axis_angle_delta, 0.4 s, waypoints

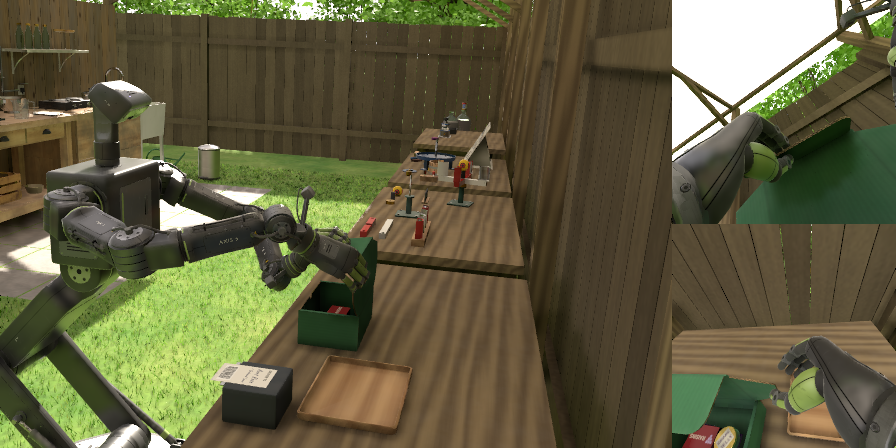R 711 -171 1030, 13 68 -72, 98 -20 -1, 32, tips 15 24 124, 21 70 126, 4 71 125, -12 71 122, -28 73 109. L 653 45 1023, 99 -10 4, 4 0 -100, 0, tips 15 -41 123, 21 -56 124, 4 -55 125, -12 -57 120, -28 -67 109. Base. Camera 962 -1571 1514, -19 95 -25, 98 21 5

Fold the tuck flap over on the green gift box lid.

right position: 0.1 0.0 -0.1; rotation: -0.85 0.38 0.36 0.1; gripper: 3.1; thumb: 0.0 0.0 0.0; index: 0.0 0.0 0.0; middle: 0.0 -0.1 0.0; ring: 0.0 0.0 0.0; little: 0.0 0.0 0.0
left position: -1.3 0.2 3.2; rotation: 0.00 1.00 0.02 10.8; gripper: 0.7; thumb: 0.0 0.4 0.0; index: 0.0 -0.5 0.0; middle: 0.0 -0.4 0.0; ring: 0.0 -0.4 0.0; little: 0.0 -0.5 0.0
base: 0.0 0.0 0.0
